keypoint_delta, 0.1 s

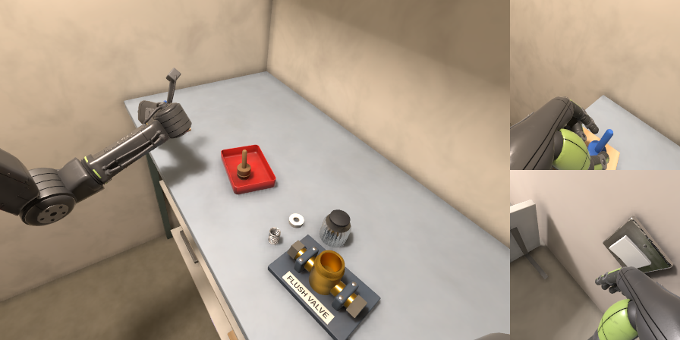R 283 147 105, 61 7 79, 78 -25 -58, 96, tips 15 -12 123, 21 106 124, 4 106 125, -13 107 122, -28 104 102. L -240 467 753, 13 53 83, 99 0 -16, 17, tips 15 -25 124, 15 -69 125, 6 -43 74, -10 -40 66, -22 -39 60. Camera 1359, 4 67 74, 100 -6 0

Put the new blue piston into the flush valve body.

R500500500500500500499500500 L500500508497499501506499500t500500500i500500500m500500500r500500500l500499500
